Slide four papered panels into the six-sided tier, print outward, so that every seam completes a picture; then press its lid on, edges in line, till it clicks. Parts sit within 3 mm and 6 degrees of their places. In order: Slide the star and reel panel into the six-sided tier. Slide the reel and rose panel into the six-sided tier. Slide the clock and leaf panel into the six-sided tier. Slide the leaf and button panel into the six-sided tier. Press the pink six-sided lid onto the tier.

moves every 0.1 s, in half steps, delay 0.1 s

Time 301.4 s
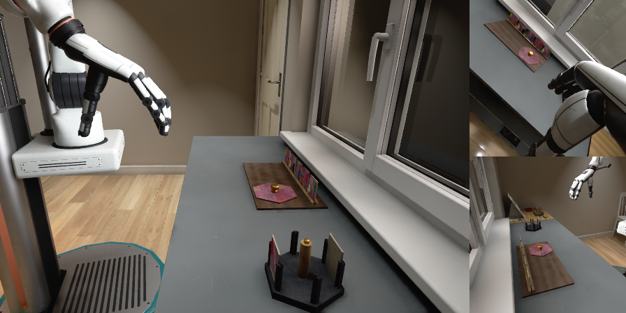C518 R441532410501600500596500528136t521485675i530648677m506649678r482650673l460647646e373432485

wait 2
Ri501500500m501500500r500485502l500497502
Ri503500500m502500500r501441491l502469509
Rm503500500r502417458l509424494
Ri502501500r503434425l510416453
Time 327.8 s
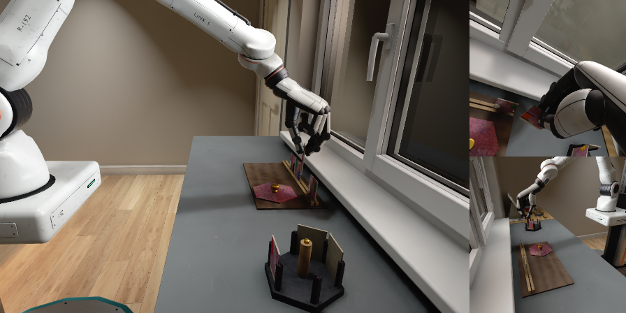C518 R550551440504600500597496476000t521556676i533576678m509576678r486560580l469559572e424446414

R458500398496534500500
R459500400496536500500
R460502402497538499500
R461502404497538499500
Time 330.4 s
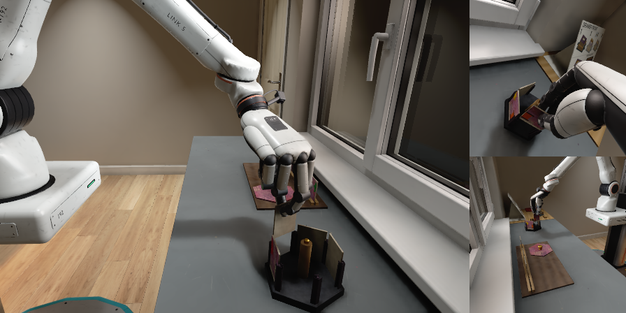C518 R528564383505600495556493417000t521556676i533576678m508576678r486560580l469559572e419442403

hold
hold
R499512498500498500500
R499528498
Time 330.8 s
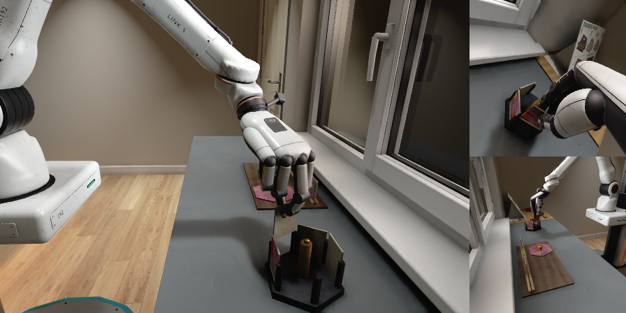C518 R529565384505600495556493418000t521556676i533576678m508576678r486560580l469559572e419442403

R497542499
R498550501
R498552501
R497546499
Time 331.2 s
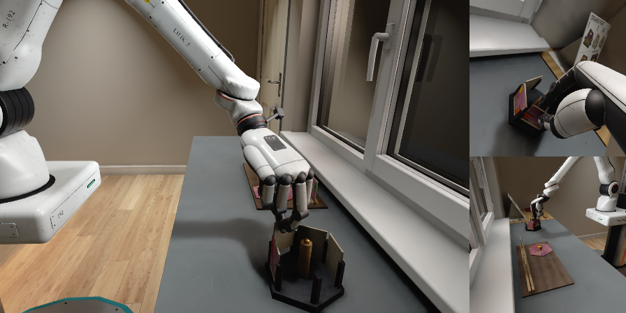C518 R529575383504600495557493418000t521556676i533576678m508576678r486560580l469559572e424445404

R497526499
hold
hold
hold
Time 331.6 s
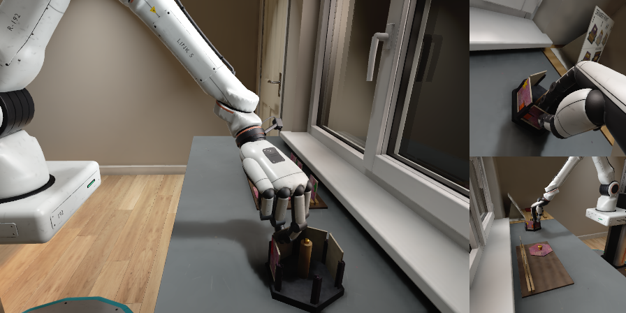C518 R529580383505600495557493418000t521557676i533576678m508576677r486560580l469559572e428447404

Rt500506498i499497499m500497499
Rt501500500i500499500m500499500
Rt500499500i500501500m500501500
Rt500499500i500502500m500502500
Rt500498500i500503500m500503500
Rt500498500i500503500m500503500
Rt500496500i500505500m500504500r500499502l501498504
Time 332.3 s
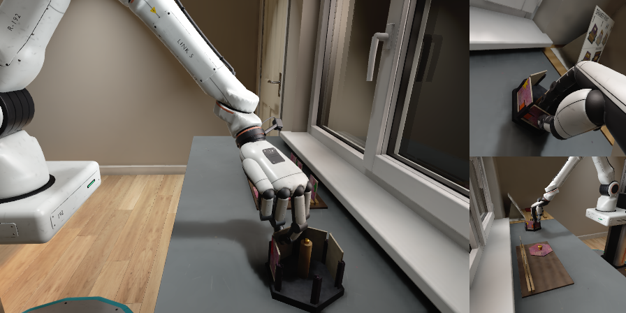C518 R529580383505600495557493418002t521554677i533578678m509578678r486560580l469559572e428447404

Rr500497509l500498505
Rm500502500l501498508
Rm500501500r500499504l501498506
R498484501t500495500i500504500m500505500r500500503l500500504
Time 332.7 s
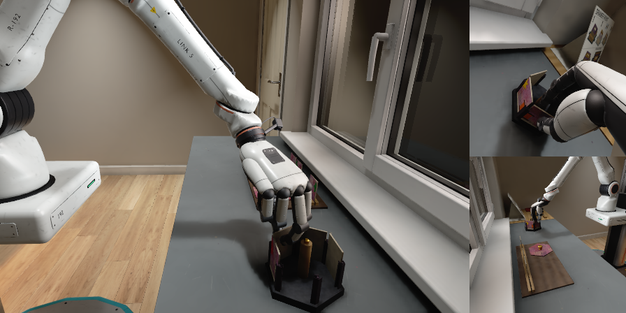C518 R529580383505600495557493418011t521550677i533583678m509582678r486557587l469557578e428447404

R498458501t500492500i500507500m500508500r500500503l500500502
R506440513500494500500l500500503
R518440536500484500500t500497500r500500503
R529452559501476502500r500500503
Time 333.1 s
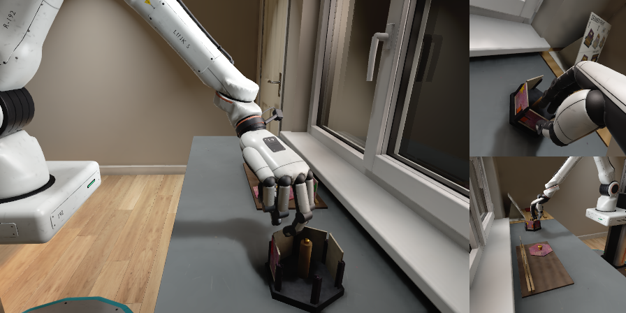C518 R529572385505600495558493419025t521543677i533589678m509590678r486557591l469556583e423445404

R535470572502472504500l501499501
R538484579503470501500
R542490582503466501500
R543494584503464501500
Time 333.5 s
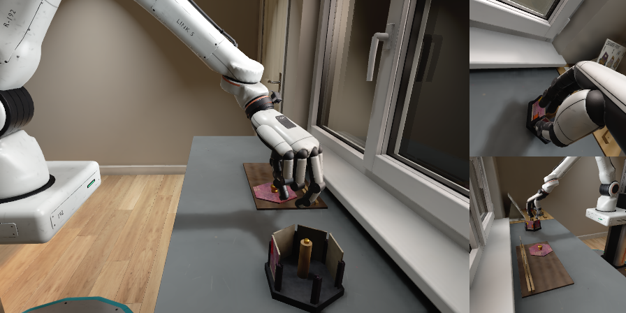C518 R537565400504600496573494432026t521543677i533590678m509590678r486557594l470555585e422444407

R543498586503464501500
R542498587503466501500
R541498585504466500500
R543498584504466500500
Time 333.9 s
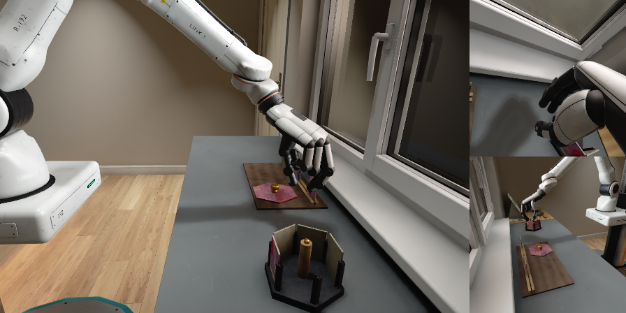C518 R545565416503600497587496451026t521543677i533590678m509590678r486557594l470555585e427448411

R542498582503466501500
R543500584503464501500
R542504582503466501500
R542508582503468501500
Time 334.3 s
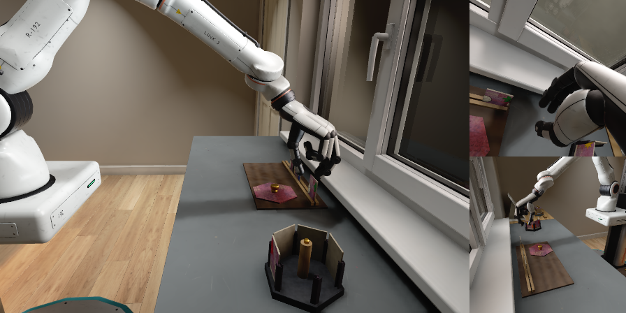C518 R555565438501600499598498479026t521543677i533590678m509590678r486557594l470555585e433453415

R540514578504468500500
R533526564504472498500
R522538543504482498500
R511536524504490498500
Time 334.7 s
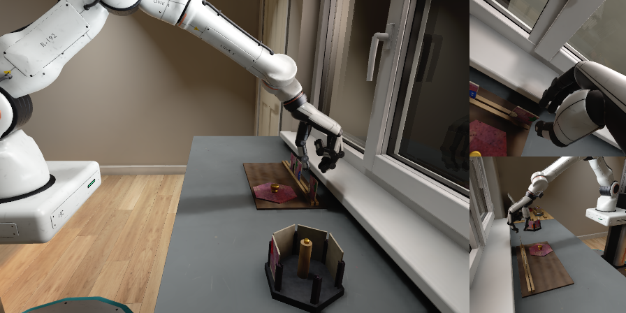C518 R564569455500600499600500502026t521543677i533590678m509590678r486557594l470555585e441462420

R505518506
hold
R498496496
hold
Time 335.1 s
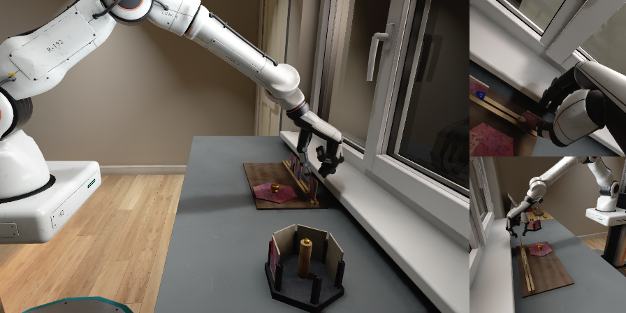C518 R566573458500600500600500507026t521543677i533590678m509590678r486557594l470555585e444466421

hold
hold
R498498496
hold
hold
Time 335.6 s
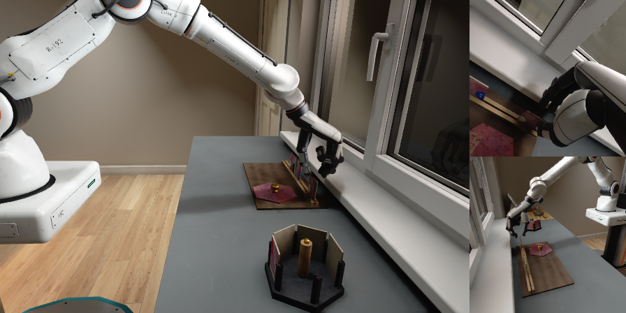C518 R566574458500600500600500506026t521543677i533590678m509590678r486557594l470555585e444465421

hold
R499514498
R499528498t500503500i500497500m500497500
R497536499t500502500i500499500m500499500
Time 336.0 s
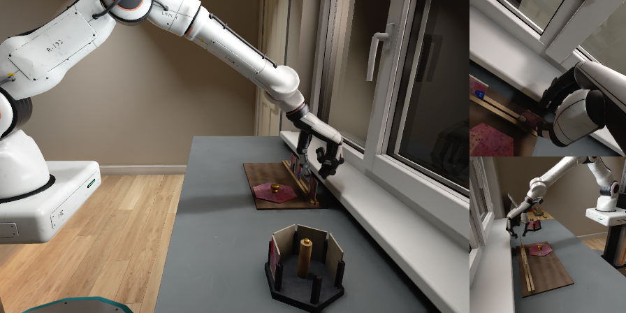C518 R566574458500600500600500506026t521543677i533590678m509590678r486557594l470555585e444466421

R497528499500500500500t501506499i500497499m500497499r500500498l500501498
R497516499t501500500i500499500m501500500r499500500l500501500
Rt500504499i500497499m500498499r500500499l500500499
Rt500500501i500499500m500499500r500500501l500500501
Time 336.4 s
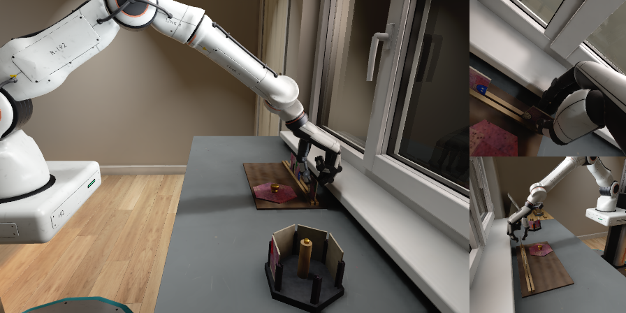C518 R566581458500600500600500506020t522547676i533587678m509588677r486557593l470556584e446468422

Rt500501500
R499498498t500505499i500498500m500498500r500500498l501500498
Rt500504500i500497500m500497500r500500501l501500500
Ri500496501m500496501r500500501
Rt499502501i500497501m500496501
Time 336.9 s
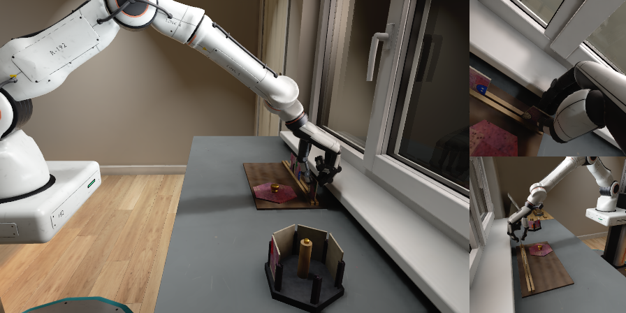C518 R566581458500600500600500506012t522551676i533584678m509585677r486557593l470556584e446469422

Rt500503500i500495500m500496500
Rt500504500i500493500m500495500
Rt500504500i500494500m500495500
Rt500504500i500494499m500495500
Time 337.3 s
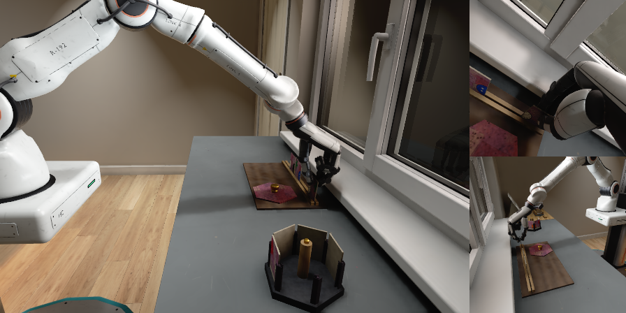C518 R566581458500600500600500506002t522555677i534578679m509579678r486557594l470556584e446469422

Rt500501499i500497499m500499499
Rt500506497i499496498m500498498r500500498l500500499
Rt501511496i498495498m500497498r500500496l500500496
Rt501513496i498494498m500496498r500500496l501500496
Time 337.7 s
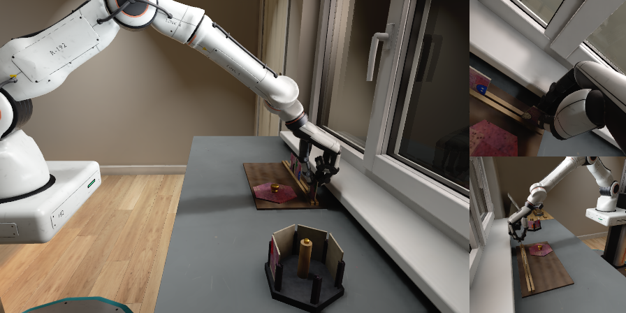C518 R566581458500600500600500506000t521555676i534575678m509577677r486557593l470556584e446469422

Rr500500496l501501496
Rr500500496l501501496
Ri499493497r500500496
Rr500501496l500501497
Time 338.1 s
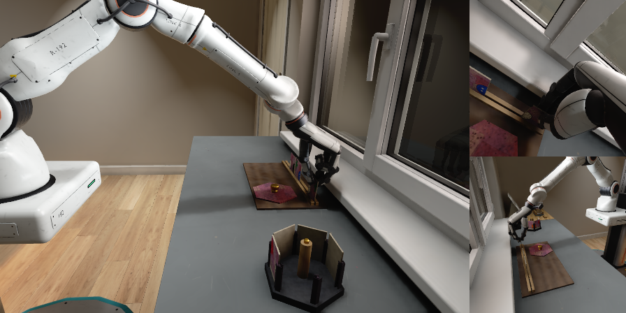C518 R566581458500600500600500506000t521556676i534576678m509577677r486557588l470557579e446469422

R499492498r500501496l500501497
R499466498
R499436498r499501497l500501497
R497416499
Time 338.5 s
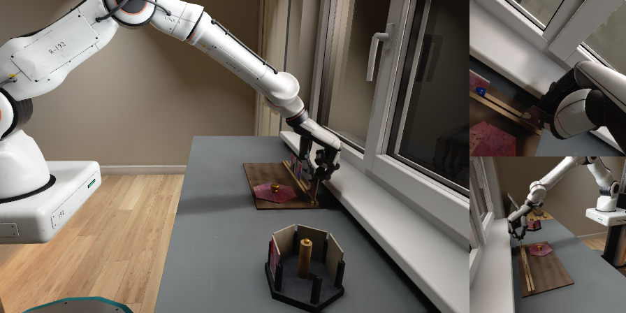C518 R566577458500600500600500506000t521556676i534575678m509577677r486558583l470558575e445467421

R496412495i498494498m499495498r499502498l500501498
R493414479500494500500
R485422458499488503500
R477442434499480507500r500502499
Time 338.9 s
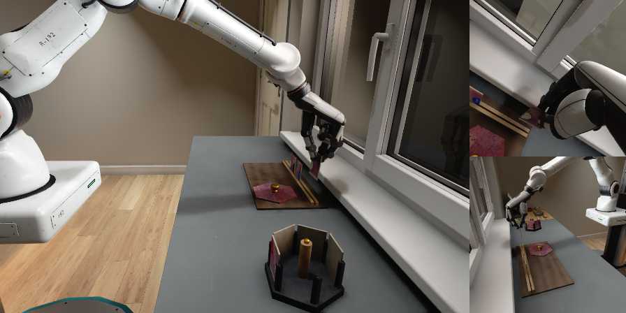C518 R565558455501600500600499509000t521556676i534575678m509577677r486560580l469559572e440460419

R470462415500474509500
R466478401500472509500
R464486396500470509500
R462494392501468506500
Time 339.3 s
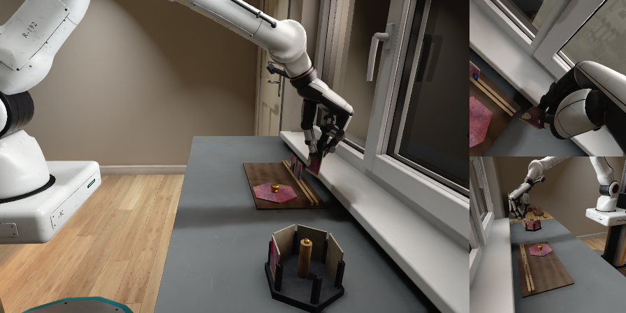C518 R558551437496600498596504528000t521556676i534575678m509577677r486561580l469559572e434453409

R460500393503468501500
R458502389504470498500
R459502391505470496500
R459502391506468495500
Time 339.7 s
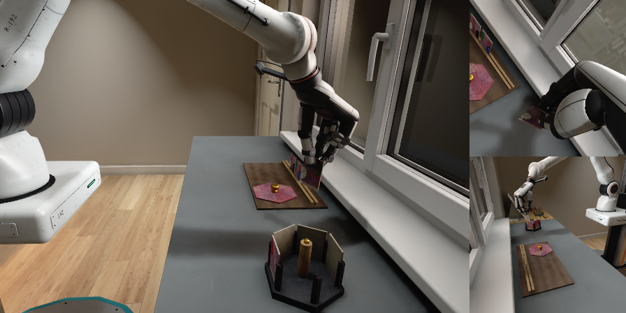C518 R551551417497600498588504548000t521556676i534575678m509577677r486561580l469559572e430449399

R459502391506468495500
R458502389505470498500
R459502391505470498500
R459504391506468499500
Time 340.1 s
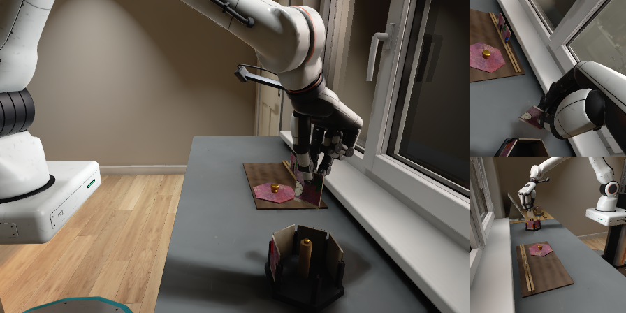C518 R543551394503600501574497567000t521556676i534575678m509577677r486561580l469559572e427448388

R461504395504470500500
R462510397503472501500
R462514403503472503500
R469524417502476504500
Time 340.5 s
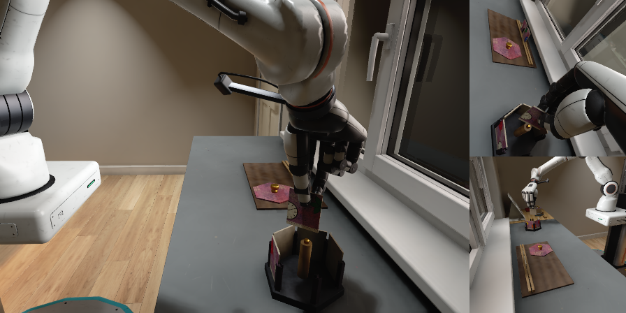C518 R534552369505600506554493584000t521556676i534575678m509577677r486561580l469559572e429452376

R478532442501482502500
R487524471
R495508489499498503500
R497498499
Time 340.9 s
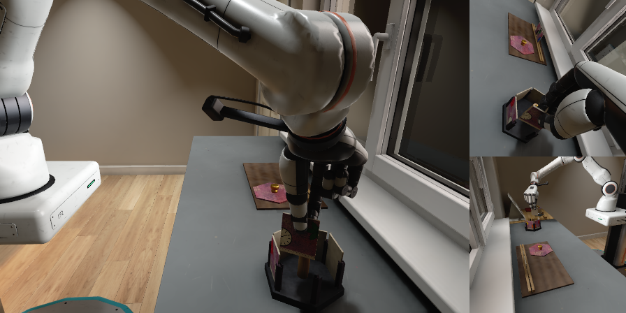C518 R531557358504600507545492589000t521556676i534575678m509577677r486561580l469559572e433459368

hold
R498500501
hold
R499500503
R497498503
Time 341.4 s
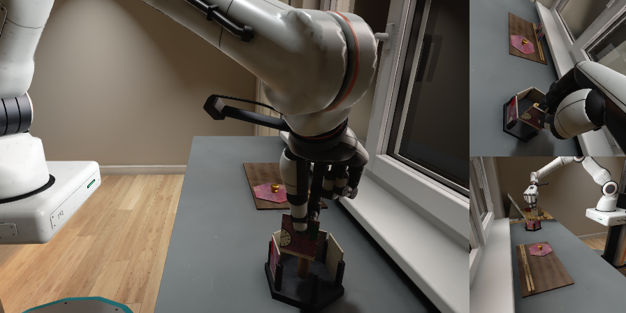C518 R531557358503600507545492589000t521556676i534575678m509577677r486561580l469559572e434459368

R497498503
hold
hold
R505512498501502497500
R509528496501504497500t502511497
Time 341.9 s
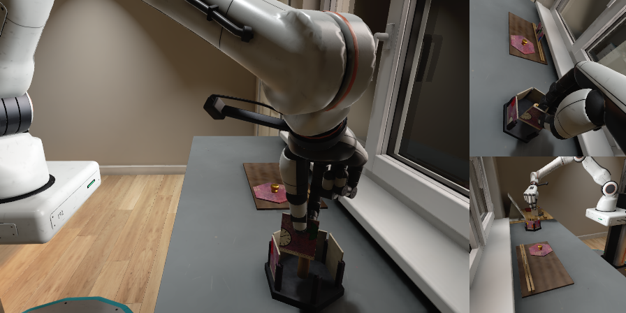C518 R531557358503600507545492589000t521556676i534575678m509577677r486561580l469559572e434459368

R505534498
R502528499
R498512501
hold
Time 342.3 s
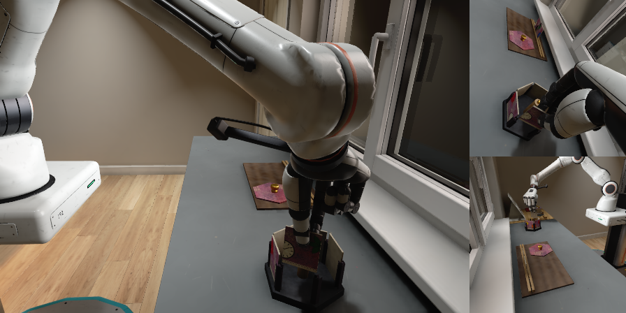C518 R532564358504600507547492588000t521557676i534575678m509577677r486561580l469559572e436462367

R498498501
hold
R498500501
R498508501499500498500
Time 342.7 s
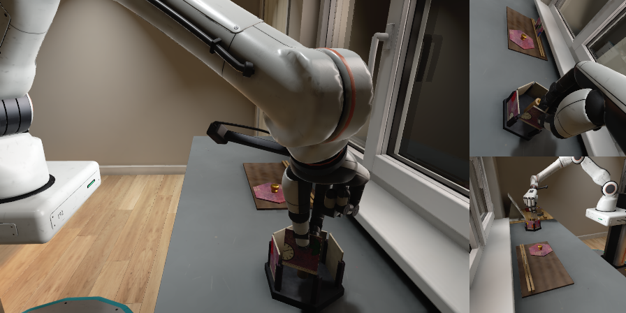C518 R532564358504600507547492588000t521557676i534575678m509577678r486561580l469559572e436462367

R496518502
R496528502
R498534501
R498538501
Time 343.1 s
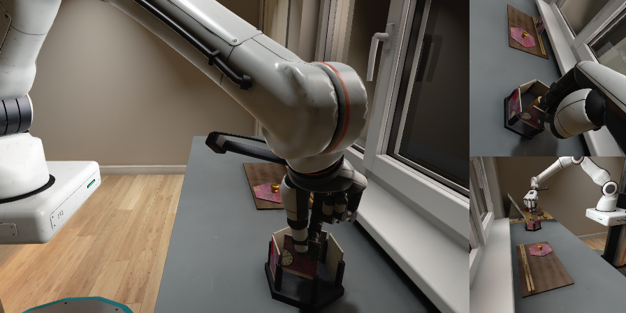C518 R532568358505600507547492588000t521557676i534575678m509577678r486561580l469559572e437463367

R498540501
R498538501
R498532501
R498516501
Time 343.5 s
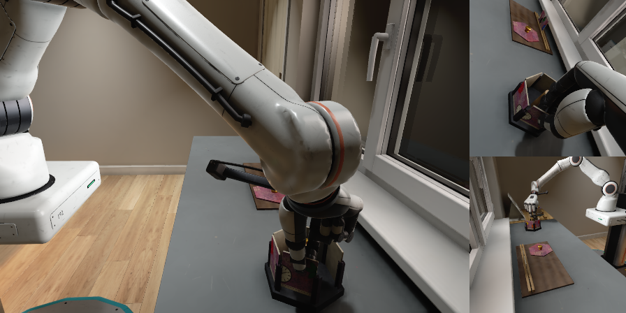C518 R532577358505600507547492588000t521557676i534575678m509577678r486561580l469559572e439466365

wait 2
Rt502509497i499495498m500497498
Rt501503499i500498499m500499499
Rt500499500i500501500m500501500
Rt500499500i500501500m500501500
Rt500498500i500502500m500502500
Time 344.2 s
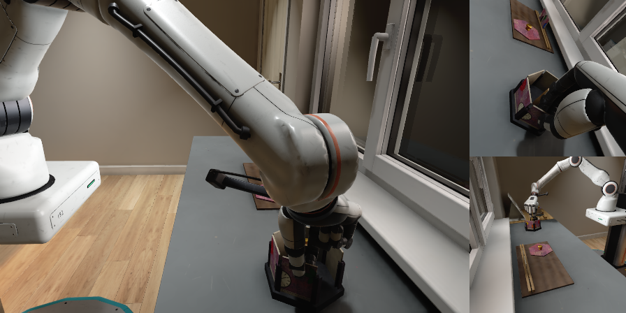C518 R532579358505600507547491588000t522555676i534576678m509578677r486561580l469559572e440467365

Rt500498500i500503500m500503500
Rt500495500i500506500m500504500r500499502l500499502
Rt500496500r500500505
Rt500498500r500498505l501497507
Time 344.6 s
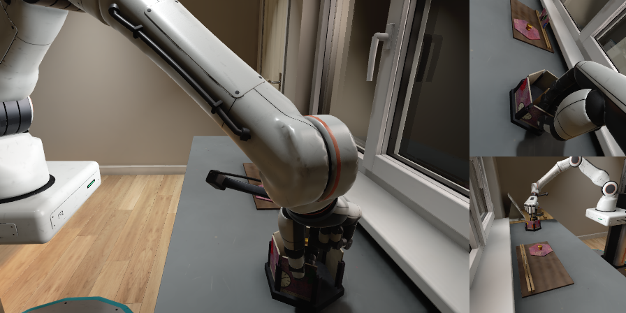C518 R532580358505600507547491588007t521552676i534580678m509581677r486561580l469559573e440467365

Rr500495506l501498505
R498494501t500497500i500503500m500503501r500497506l501497505
R499468503t500493500i500507500m500508501r500498505l501498504
R500442509500502500500
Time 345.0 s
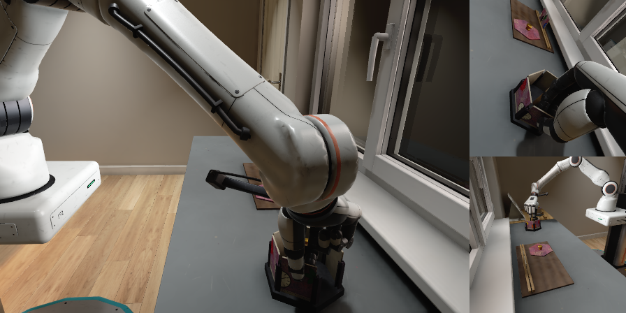C518 R532579358505600507547491588013t521549676i534584678m509583678r486556588l469556579e440467365

R508434536500508500500m500504500r500500503l501500502
R513446567498514501500l500501502
R517464587496518502500r500501502
R520478597496520502500l500501502
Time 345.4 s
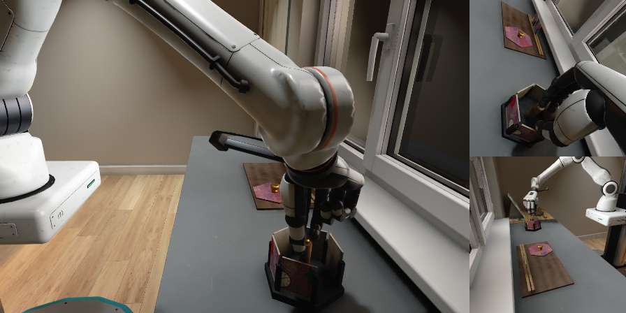C518 R534567365505600506552492585025t521543676i534590678m509590678r486556592l470555583e435459371

R523488604496520502500r500501501
R523494608495522502500
R523496608495522502500
R523494608495522504500
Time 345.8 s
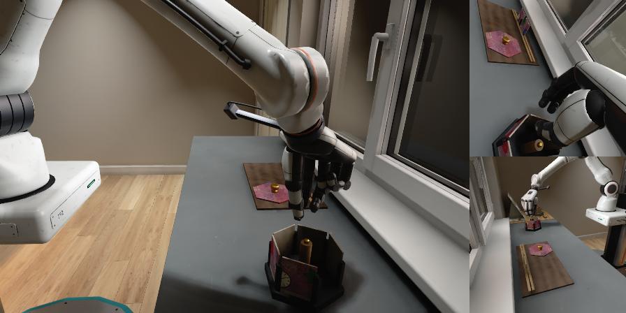C518 R539565387503600502565497576026t521543676i534590678m509590678r486557594l470555585e432453383

R525496607494522505500
R526496611494522505500
R525494609494522505500
R525494607492522506500
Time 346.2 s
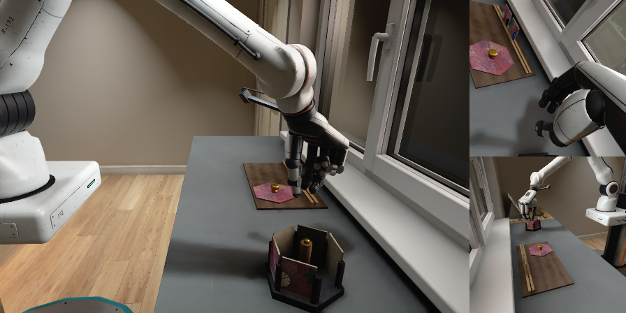C518 R544564410497600498577504564026t521543676i534590678m509590678r486557594l470555585e433451394

R525494609493522508500
R527494608494522507500
R527496608494522507500
R526496605494520507500
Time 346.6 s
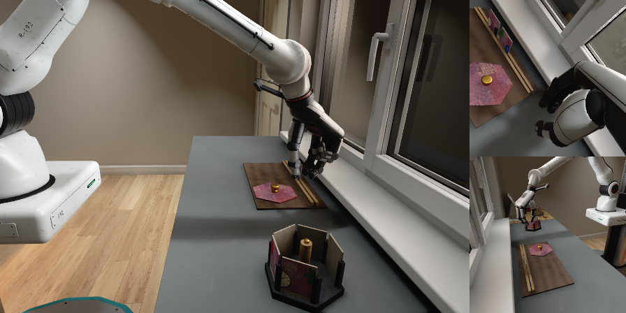C518 R549563434489599494586513549026t521543676i534590678m509590678r486557594l470555585e436454406

R524496606497522503500
R524496606498522501500
R523500604502522495500
R521502605503522488500
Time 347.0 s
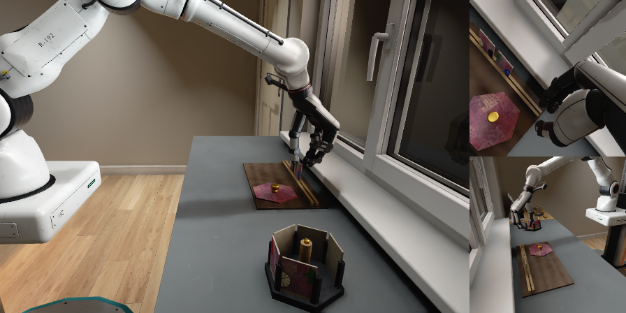C518 R554563457483598493592518534026t521543676i534590678m509590678r486557594l470555585e442462418

R519506604504522480500
R517508600505520478500
R517516596504520480500
R517522591503518483500
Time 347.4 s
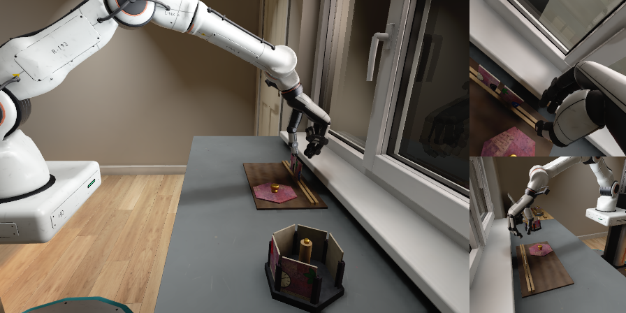C518 R560565480492600498598508518026t521543676i534590678m509590678r486557594l470555585e443468429

R512538569501514488500
R508544542502510495500
R503528516501504497500
R501508502
